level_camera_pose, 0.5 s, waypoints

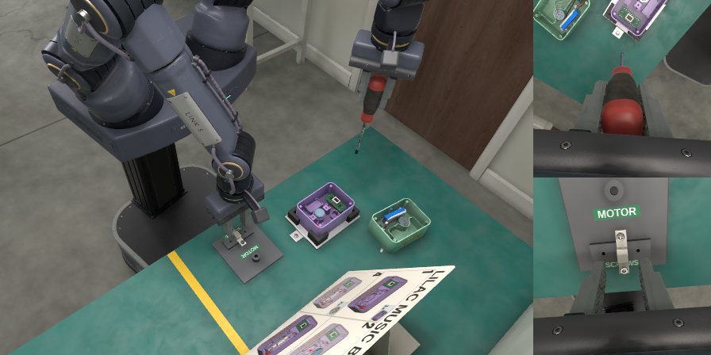R -35 767 485, 0 100 0, -78 0 -63, 32. L 218 514 608, 0 100 0, -94 0 34, 29. Base. Camera 1624, 3 78 63, 100 -4 0
R491692371500600500422500437032 L554628402500600500406500534029 B500500500

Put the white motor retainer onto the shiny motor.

R491699370500600500422500437000 L555628402500600500406500534000
